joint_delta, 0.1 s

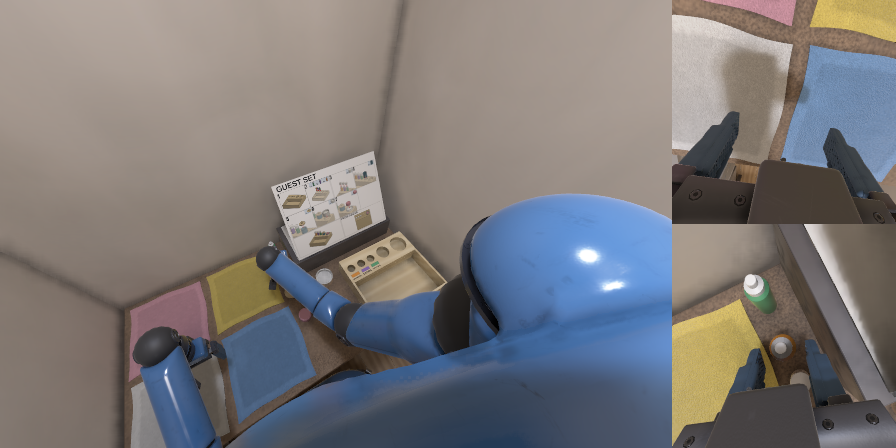R joints -22 19 73 -19 -68 40, 624 -67 82, 48 -13 -87, -25 -97 0, 46. L joints 4 -8 119 0 -111 -4, 377 237 127, 0 0 -100, 1 -100 0, 94. Torso joints 790. Base. Camera 97 -37 891, 55 -31 -78, -49 -87 0

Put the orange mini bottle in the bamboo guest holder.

R509519437498545506500 B500500500
